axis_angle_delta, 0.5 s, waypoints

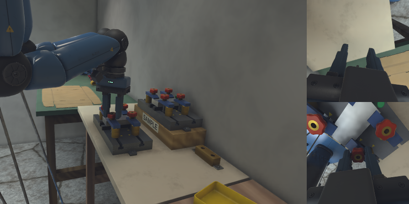R 343 -49 809, -1 0 -100, 78 -63 -1, 30. L 398 266 820, 0 0 -100, -86 52 0, 40. Base. Camera 141 -702 1046, 45 85 -27, 89 -45 8

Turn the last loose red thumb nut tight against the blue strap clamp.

right position: 0.0 0.0 0.5; rotation: -0.03 -0.03 -1.00 4.8; gripper: 0.0
base: 0.0 0.0 0.0
